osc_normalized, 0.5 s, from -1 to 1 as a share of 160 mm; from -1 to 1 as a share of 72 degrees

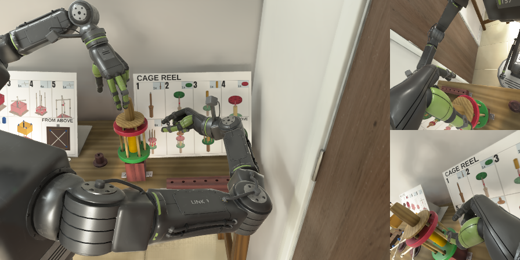R 540 -98 203, -41 85 -34, 90 43 -1, 13, tips 15 28 125, 15 68 126, 6 44 74, -10 40 66, -22 39 60. L 439 15 337, 1 1 -100, 43 90 1, 96, tips 15 10 124, 23 -102 125, 6 -105 126, -10 -40 65, -22 -39 59. Base. Camera -232 -503 836, 74 30 -60, 38 -93 1

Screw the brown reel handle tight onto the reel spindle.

[0.000, 0.002, 0.000, 0.000, 0.000, 0.000, 0.75, 0.000, 0.000, 0.000, 0.000, 0.000, 0.000, 0.000, 0.000, 0.000, 0.000, 0.000, 0.000, 0.000, 0.000, 0.000, -0.239, 0.090, 0.073, 0.000, 0.000, 0.000, -1.00, 0.000, 0.000, 0.000, 0.000, 0.000, 0.000, 0.000, 0.000, 0.000, 0.000, 0.000, 0.000, 0.000, 0.000, 0.000, 0.000, 0.000, 0.000]
